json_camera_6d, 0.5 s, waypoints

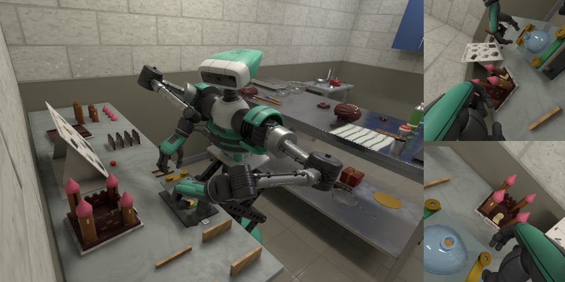R -156 107 953, -8 88 46, -73 26 -63, 41, tips 15 19 124, 24 75 125, 7 76 125, -10 40 66, -21 39 59. L -79 198 646, -46 84 28, 61 53 -59, 16, tips 17 -26 107, 17 -69 108, 6 -44 74, -10 -40 66, -21 -39 60. Base. Camera 658, 7 -89 -45
{"right": {"position": [-0.156, 0.107, 0.953], "rotation": [0.683, 0.385, -0.621, -0.727, 0.265, -0.634], "gripper": 0.041, "thumb": [0.015, 0.019, 0.124], "index": [0.024, 0.075, 0.125], "middle": [0.007, 0.076, 0.125], "ring": [-0.010, 0.040, 0.066], "little": [-0.021, 0.039, 0.059]}, "left": {"position": [-0.079, 0.198, 0.646], "rotation": [0.650, 0.102, 0.753, 0.606, 0.529, -0.595], "gripper": 0.016, "thumb": [0.017, -0.026, 0.107], "index": [0.017, -0.069, 0.108], "middle": [0.006, -0.044, 0.074], "ring": [-0.010, -0.040, 0.066], "little": [-0.021, -0.039, 0.060]}, "base": [0.000, 0.000, 0.000]}

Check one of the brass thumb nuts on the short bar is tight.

{"right": {"position": [-0.162, 0.118, 0.954], "rotation": [0.741, 0.358, -0.568, -0.667, 0.295, -0.684], "gripper": 0.041, "thumb": [0.015, 0.019, 0.124], "index": [0.024, 0.075, 0.125], "middle": [0.007, 0.076, 0.125], "ring": [-0.010, 0.040, 0.066], "little": [-0.022, 0.040, 0.059]}, "left": {"position": [-0.079, 0.198, 0.645], "rotation": [0.650, 0.102, 0.753, 0.606, 0.528, -0.595], "gripper": 0.016, "thumb": [0.017, -0.025, 0.107], "index": [0.017, -0.069, 0.108], "middle": [0.006, -0.044, 0.073], "ring": [-0.010, -0.040, 0.066], "little": [-0.021, -0.039, 0.059]}, "base": [0.000, 0.000, -0.001]}
